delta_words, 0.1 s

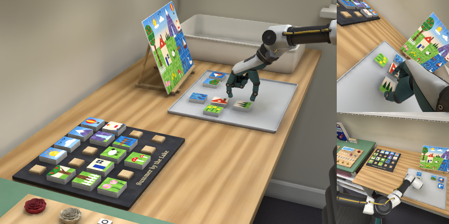R 248 633 1517, 0 100 1, -95 0 32, 35, tips 15 12 124, 15 81 125, 6 43 74, -10 40 66, -22 40 60. Base. Camera 686, 1 42 91, 100 -3 0

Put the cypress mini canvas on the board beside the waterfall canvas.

R right 6 down 8 away 8 cw 2 close 1t500500500i500501500m500500500r500501499l500500500 B500500500
